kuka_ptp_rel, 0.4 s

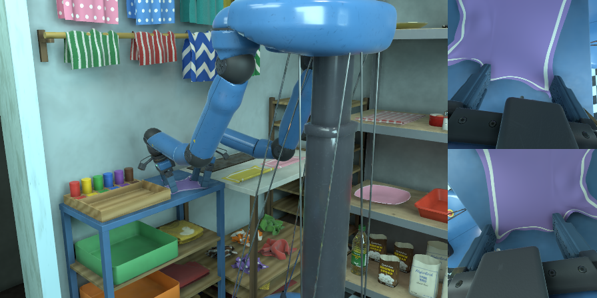R joints -15 12 92 14 -95 -53, 516 -42 746, 10 27 -96, 94 -34 0, 89. L joints -9 27 71 16 -101 -102, 565 79 746, -11 -26 -96, -92 39 0, 93. Torso joints 598. Base. Camera -752 1151 1323, 66 -71 -24, -73 -68 -1

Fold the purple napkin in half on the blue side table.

R: PTP_REL {A1 1.08, A2 0.72, A3 -0.86, A4 0.27, A5 -1.30, A6 -4.56}
R: GRIP(89.0)
L: PTP_REL {A1 0.36, A2 -2.21, A3 3.36, A4 0.17, A5 -0.07, A6 3.94}
L: GRIP(94.0)
